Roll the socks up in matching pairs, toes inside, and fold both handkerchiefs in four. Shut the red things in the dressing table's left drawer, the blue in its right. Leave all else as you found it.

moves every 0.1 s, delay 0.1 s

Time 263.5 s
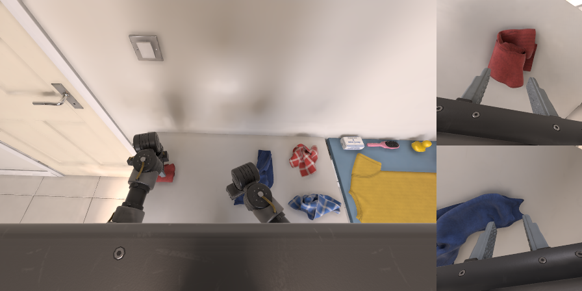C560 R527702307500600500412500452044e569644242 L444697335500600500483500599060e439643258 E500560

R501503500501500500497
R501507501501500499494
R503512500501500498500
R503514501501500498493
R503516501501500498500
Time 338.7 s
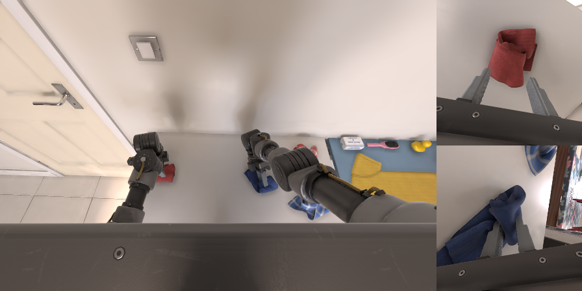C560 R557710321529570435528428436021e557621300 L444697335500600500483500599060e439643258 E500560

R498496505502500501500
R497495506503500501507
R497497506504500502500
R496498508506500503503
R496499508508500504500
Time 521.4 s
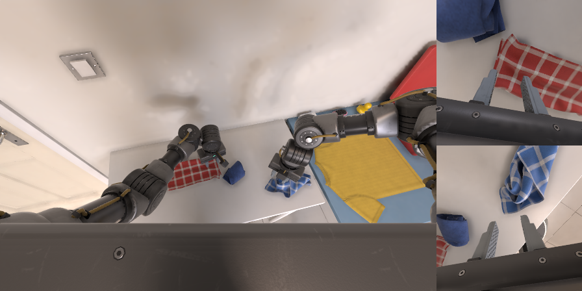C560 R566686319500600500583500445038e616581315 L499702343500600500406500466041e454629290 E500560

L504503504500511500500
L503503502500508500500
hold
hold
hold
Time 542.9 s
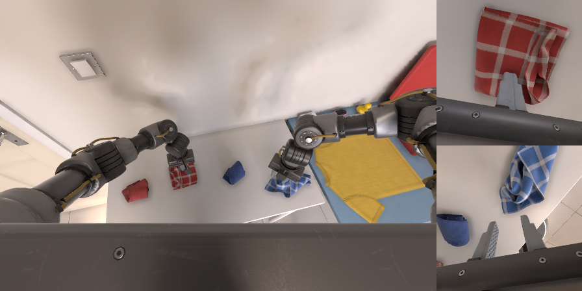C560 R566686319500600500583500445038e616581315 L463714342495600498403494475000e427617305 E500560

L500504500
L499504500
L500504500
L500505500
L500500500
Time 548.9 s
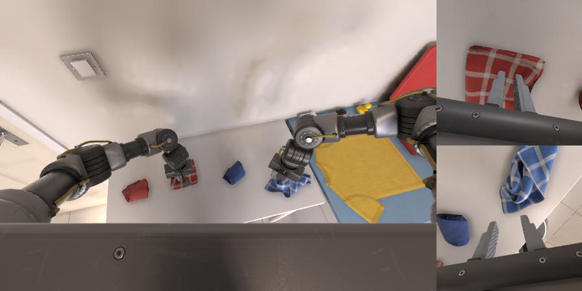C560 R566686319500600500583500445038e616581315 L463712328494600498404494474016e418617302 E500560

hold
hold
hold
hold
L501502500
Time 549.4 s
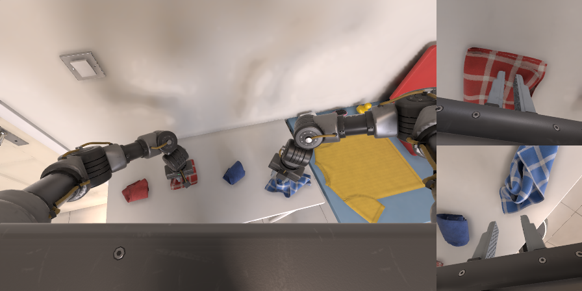C560 R566686319500600500583500445038e616581315 L463713328494600498404494474016e418618302 E500560

L501503500
L500504500
L499504500
L500504500
L500504500
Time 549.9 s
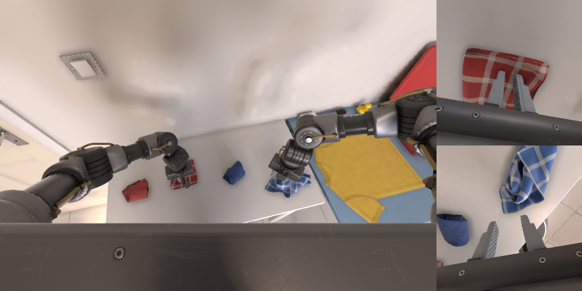C560 R566686319500600500583500445038e616581315 L463715328494600498404494474016e419618302 E500560

L500504500
L500504500
L500500500
hold
hold
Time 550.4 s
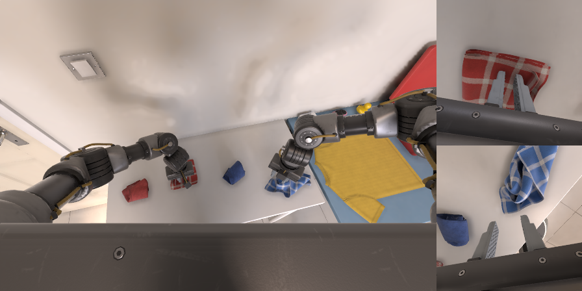C560 R566686319500600500583500445038e616581315 L463715328495600498404494474016e419618302 E500560

hold
hold
hold
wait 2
L499501500500500500508
L497501499
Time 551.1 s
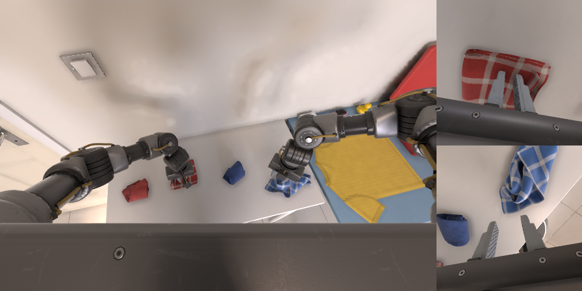C560 R566686319500600500583500445038e616581315 L463715328495600498404494474016e419618302 E500560

L496501499500500500515
L496501499
L496501499500500500507
L495501498
L496501498500500501507
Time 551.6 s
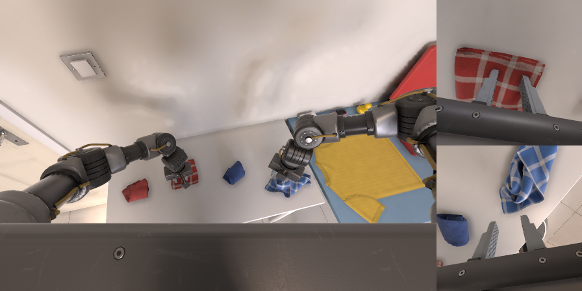C560 R566686319500600500583500445038e616581315 L461715328495600498404495474038e417618301 E500560

L495501498
L496501498500500500508
L495501498
L496501499
L497501499499500501497
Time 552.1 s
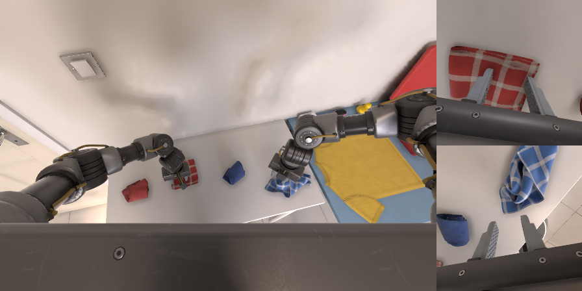C560 R566686319500600500583500445038e616581315 L459715327495600499404495474053e415618300 E500560

hold
hold
hold
hold
L499497499500501500503
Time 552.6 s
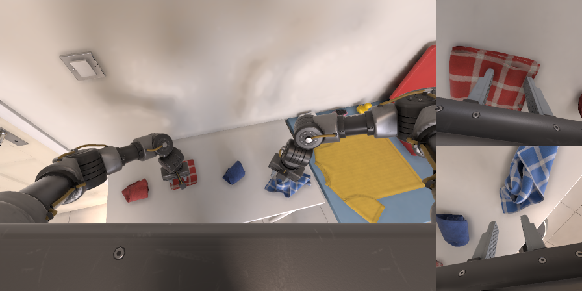C560 R566686319500600500583500445038e616581315 L459715327494600498404494474050e415618300 E500560

L498492499500501500504
L498485500501500500500
L498481499
L500480498501500499500
L503481497500500498500
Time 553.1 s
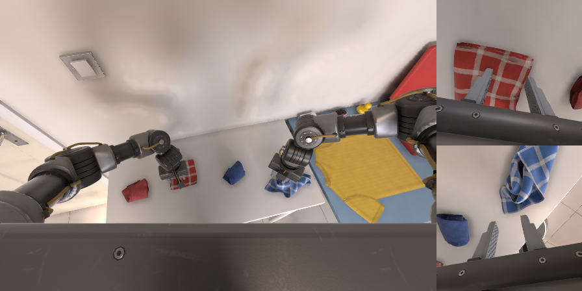C560 R566686319500600500583500445038e616581315 L458707327495600499403495474054e410616301 E500560

L504482494500500497500
L506482493501500497500e491494502
L506485493e493492505
L505490494500500498500e496493505
L503495496
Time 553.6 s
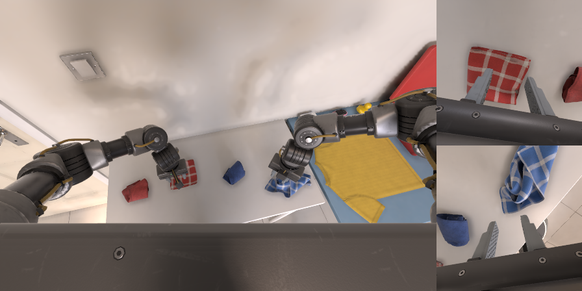C560 R566686319500600500583500445038e616581315 L461699324500600501403500474054e406613302 E500560

hold
hold
hold
R506499502500503500500
R513499505500506500500
R522498508500510500500
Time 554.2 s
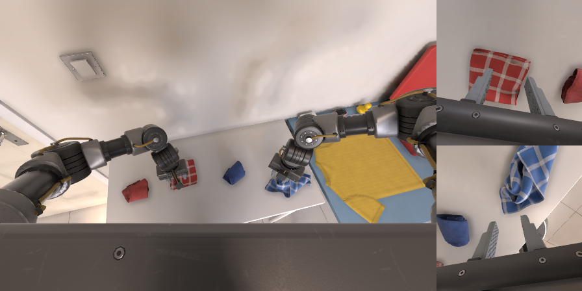C560 R568686320500600500582500443038e618581314 L461699323500600500403500474054e406612302 E500560

R527497510500513500500
R529497511500515500500
R530497510500514500500
R530497511500514500500
R528497511501514500500
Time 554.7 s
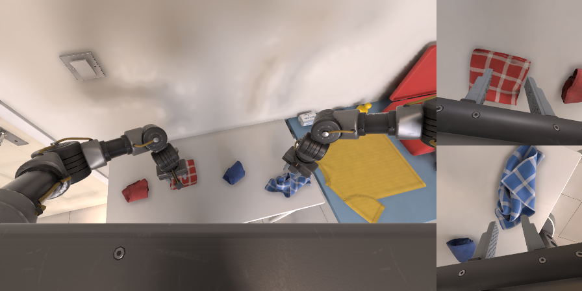C560 R582685325500600499566499425038e629577307 L461699323500600500403500474054e406612302 E500560

R523498508501512500500
R518499506500508500500
R509499503500504500500
hold
hold
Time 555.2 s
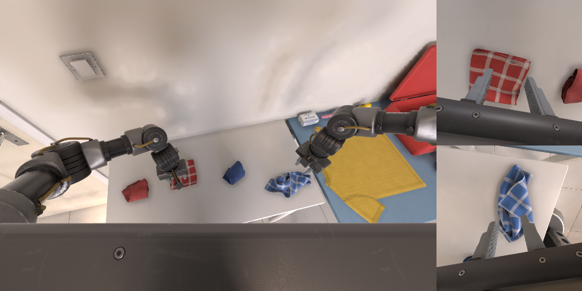C560 R591684328500600500553500415038e633576304 L461699323500600500403500474054e406612302 E500560

hold
R504502500
R509505500
R515509500e504500496
R518511501
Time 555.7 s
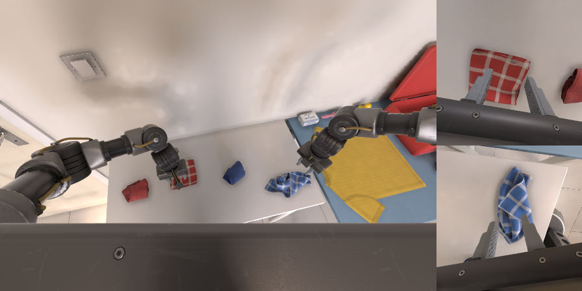C560 R595686328500600500553500415038e634576303 L461699323500600500403500474054e406612302 E500560

R520511501
R520511500
R520511501
R520511501
R516509501
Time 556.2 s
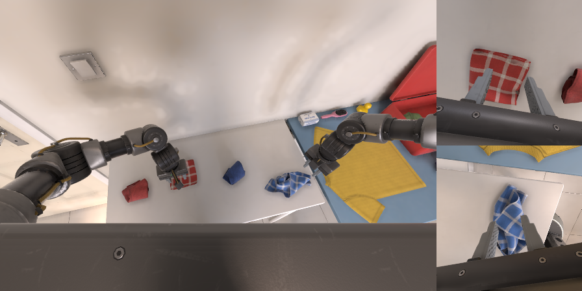C560 R604691329500600500553500415038e637578299 L461699323500600500403500474054e406612302 E500560

R512506500
R505503500
hold
R500500500
hold
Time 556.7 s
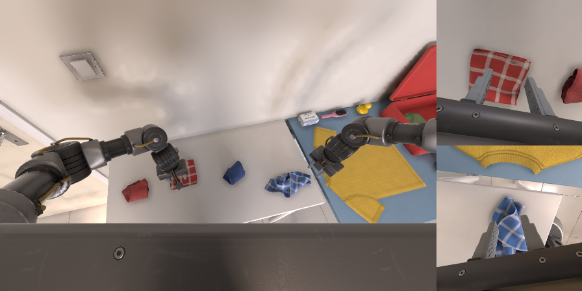C560 R608694329500600500553500415038e637579298 L461699323500600500403500474054e406612302 E500560

R500500500
R496499500499498498500
R491499501498495497500
R486498503498491495500
R483498504498489493497
R481497504497488492500
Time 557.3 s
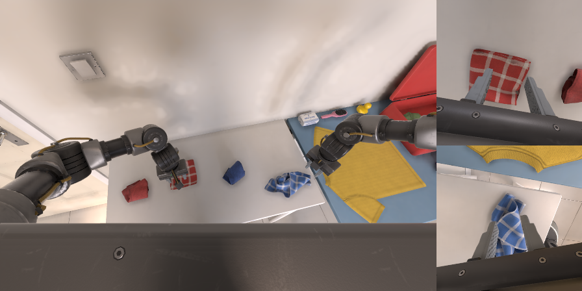C560 R603693330507600498562494422038e631580304 L461699323500600500403500474054e406612302 E500560

R482498504497487492500
R484499503497488492496
R485499502497488492497e472501520
R485499501497488493500e471501519
R486499501497488492500
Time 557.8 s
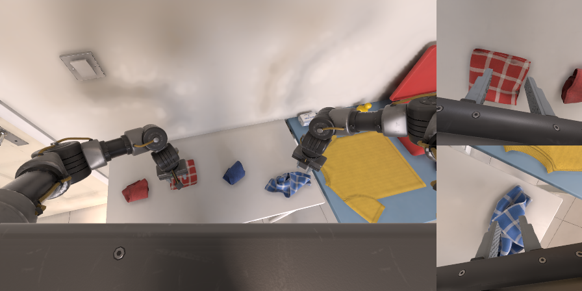C560 R595692332520598496575482437032e617580315 L461699323500600500403500474054e406612302 E500560

R487500501496489491500
R487501500495490491500
R487502499494491490500
R488504499494491489500
R488506499494491489500
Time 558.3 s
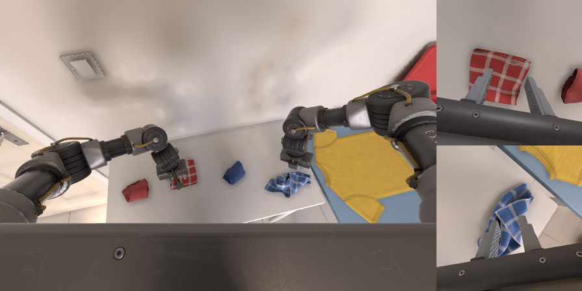C560 R588693332539592492581462456032e598585322 L461699323500600500403500474054e406612302 E500560

R488507498494492489500
R489508498494492489500
R491509499494492490497
R494510500495491490500
R497511499495491489497
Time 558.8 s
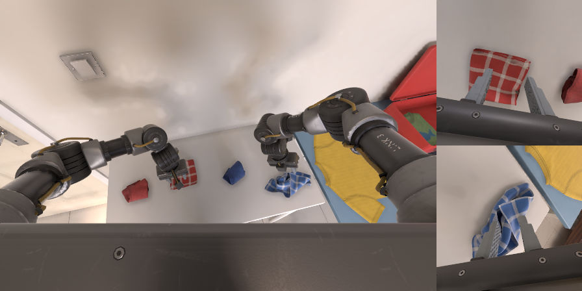C560 R583697331555583490578444472032e575594322 L461699323500600500403500474054e406612302 E500560

R503513498494492490500
R508514498493493491500
R511512499495494493500
R511510499497496495500
R508506499498498498500
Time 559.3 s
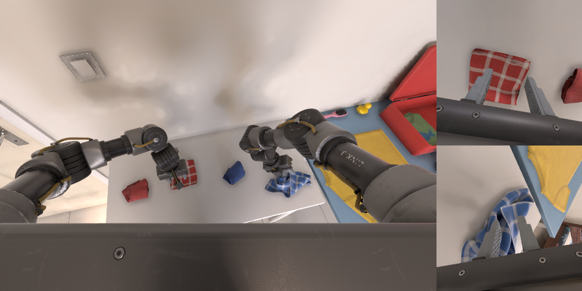C560 R587704331570571490570430489029e561605315 L461699323500600500403500474054e406612302 E500560

hold
hold
hold
R501502501
R502504501
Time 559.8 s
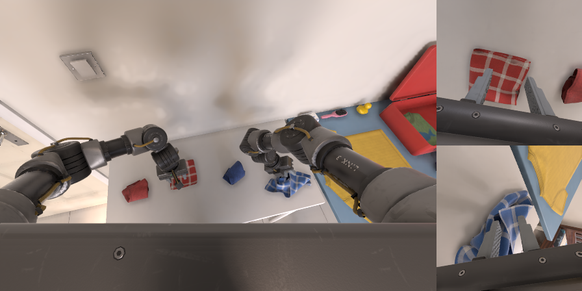C560 R588705331570571490570429490029e561606315 L461699323500600500403500474054e406612302 E500560

R504506500
R506507500
R507507500501499500500e504509494
R508506500e507508495
R509505500e506506496
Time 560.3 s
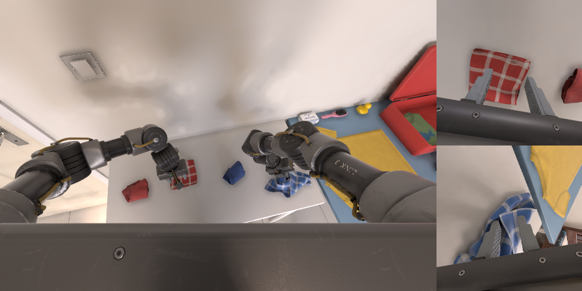C560 R591709331570571491570429490029e562609312 L461699323500600500403500474054e406612302 E500560

R508504499500500500500e505505497
R507502499e506503499
R506501499e506502500
R503501500e503501500
hold
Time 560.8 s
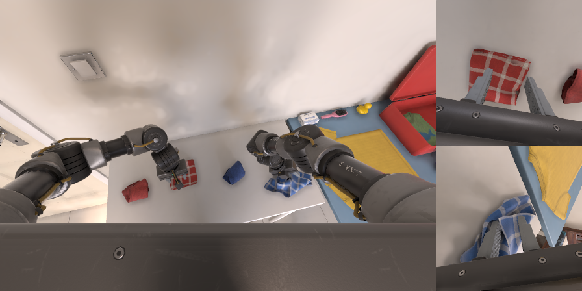C560 R594710331570571490570429490029e564611311 L461699323500600500403500474054e406612302 E500560

hold
hold
hold
hold
R500500500500500500494
hold
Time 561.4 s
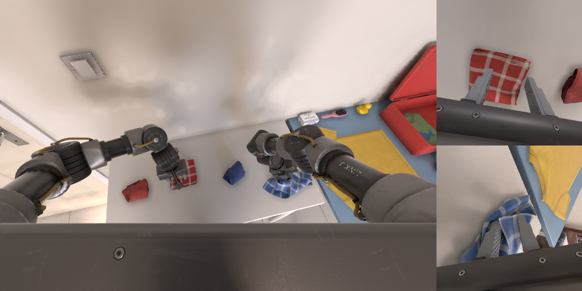C560 R594710331570571491570429490023e564611311 L461699323500600500403500474054e406612302 E500560

hold
hold
R500500500500500500492
hold
R500500499500500500494
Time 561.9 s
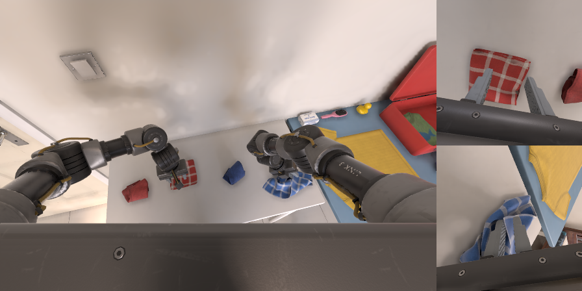C560 R594710331570571490570429490009e564611311 L461699323500600500403500474054e406612302 E500560

hold
hold
R500500500500500500492
hold
hold
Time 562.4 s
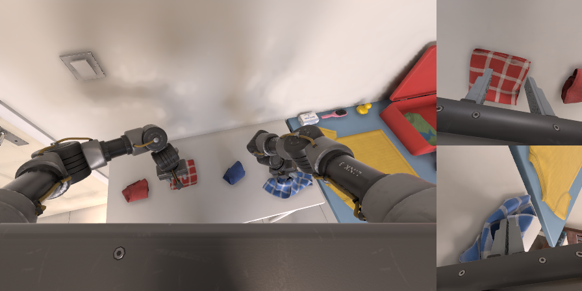C560 R594710330570571490570429490002e564611311 L461699323500600500403500474054e406612302 E500560

hold
R501496499501501502500 L504498501500497500500
R501491498503503505500 L509497502500494500495e507497507
R501488498506506508500 L514495503500490500500e512493512
R502488497507508511500 L517494504500486500491e515492515
R502489497507509511500 L519493504500485500500e517492515
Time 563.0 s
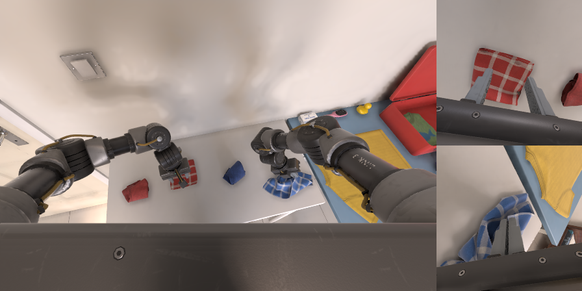C560 R594706329562578492576438480002e580602317 L466697324500600500408500461054e411610306 E500560

R501491496506510511500 L519493504500485500487e518492514
R501493496506511510500 L519494504500486500500e518491513
R501493497506511510500 L518495504500485500497e519491513
R501495498507511510500 L519496504500485500500e519491513
R502495498507511510500 L520496504500485500500e520492512
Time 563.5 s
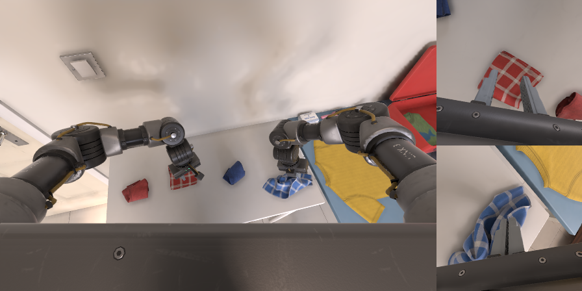C560 R595702328544589492580456458002e600594317 L476694326500600500422500437038e421606313 E500560

R503496498506510510500 L520496504500486500500e520492511
R502496498506510510500 L520496504500485500500e521491510
R501497498506511510500 L520497503499485500500e521491509
R501497498506511510500 L520497505500485500500e522492508
R502498497505511510500 L520497504500486500500e521496505
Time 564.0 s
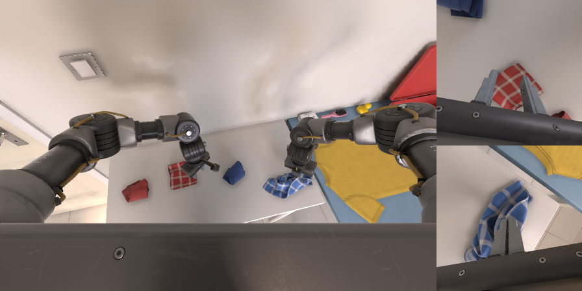C560 R596700327527596496576476439002e616590311 L487693329500600500442500418038e432602318 E500560

R502497497503512510500 L520497505500485500500
R502497497502513510500 L521498504500485500500
R501497498502513509500 L521499504500485500500
R501498498502512509500 L520500504500486500500
R502498498502512509500 L520500504500486500500
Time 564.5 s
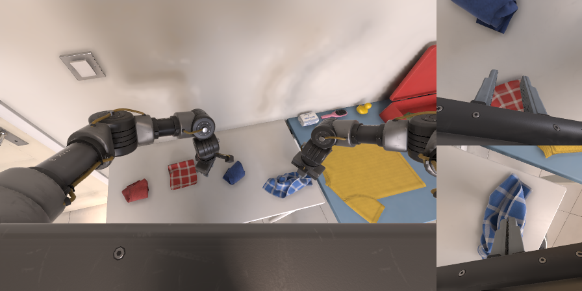C560 R596699326509600496563491422002e628588303 L498692331500600500467499406038e443602318 E500560

R502498498502512510500 L521500504501485500500
R502498498502513510500 L522500504501485500500
R502498498502513510500 L522500503500485500500
R502499497502512509500 L520499503500486500500
R501499498502510507500 L516499503500489500500
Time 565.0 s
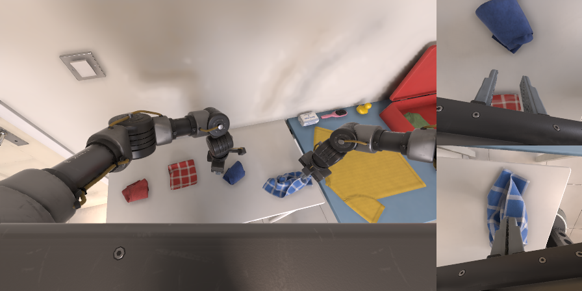C560 R597698325491600500544504410002e637587294 L509692333499600500494500400038e455603317 E500560

R501500499501507505500 L512500502500492500500
R500499500501504503500 L507500501500495500500
hold
hold
hold
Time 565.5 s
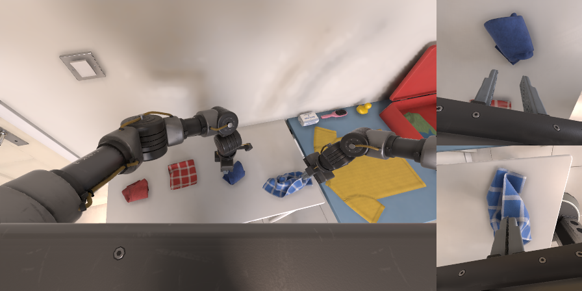C560 R598698324486599502537507407002e640587291 L513692333499600499502499400038e459602316 E500560

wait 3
R499500500
R498500501 L500500500 B500500498
R498500501 L501500500 B500500496
R498500502500499500500 L503500500500501499500 B500500493
R498500502 L504500499 B500500491
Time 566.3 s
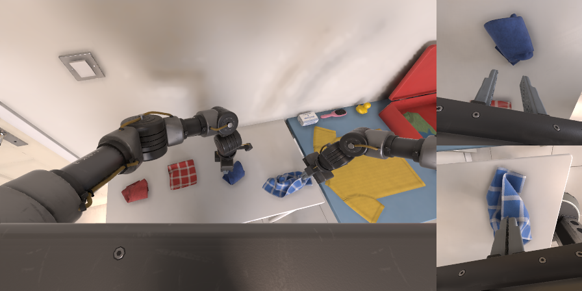C560 R597698325486599502538507408002e639587291 L513692333500600500501500400038e459602316 E500560

R497500503500499500500 L504500499500501500500 B500500490
R494500505500499500500 L504500499 B500500488
R492500506500498500500 L503499500501501500500 B500500486
R491500507500498500500 L503499500 B500500485
R490499509500497500500 L503500500500501500500 B500500483
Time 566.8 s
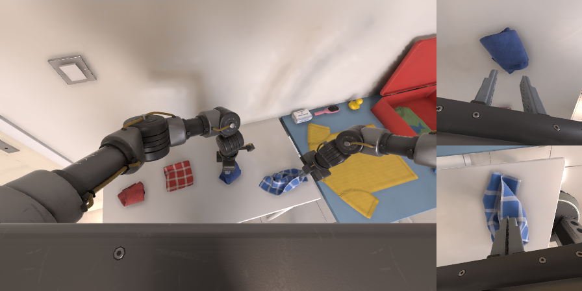C560 R594698327486599501540507409002e636588294 L515692333500600500500500400038e461602315 E500560

R489499510500497500500 B500500482
R487500509500497500500 L503500500500501500500 B500500480
R486500510500497500500 B500500480
R485500511500496500500 L502500499 B500500479
R484500512500496500500 L501500499 B500500478
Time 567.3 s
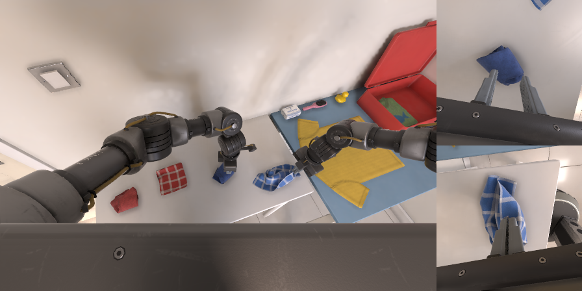C560 R588698332486599501545507411002e631589299 L516692333500600500498500400038e463602315 E500560

R483500511500496500500 L502500499500501500500 B500500476
R483499512501496500500 B500500476
R482499512501496500500 L501499500 B500500476
R481500512500495500500 B500500477
R480500512500495500500 L500500500 B500500477
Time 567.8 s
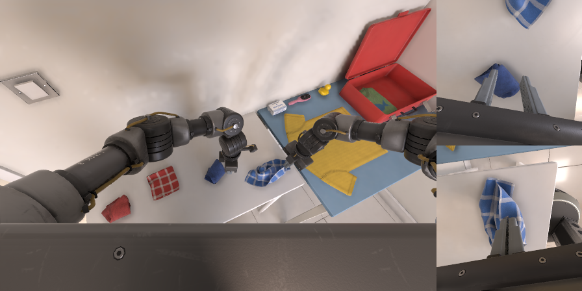C560 R578698340486599500553507416002e622591306 L517692333500600500497500400038e463602315 E500560

R479500511500495500500e480499515 B500500476
R480499511500495500500 B500500476
R481499511500496500500 B500500477
R480500510500496500500 L499500500 B500500479
R480500510500495500500 B500500479
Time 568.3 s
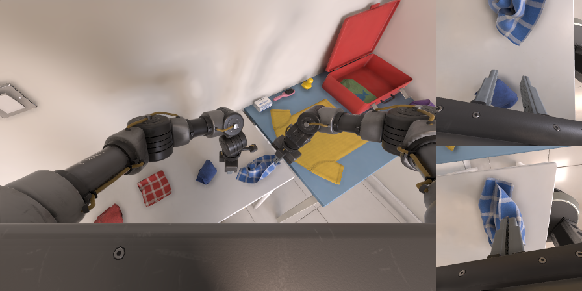C560 R568698345486599498559507420002e612591312 L517692333500600500497500400038e464602315 E500560

R480500509500495500500 L498500500 B500500480
R482500508500496500500 L498499500500499500500 B500500482
R482500507500497500500 L497499500 B500500483
R483499507500497500500 L498500500 B500500484
R484499506501496500500 L498500500 B500500486
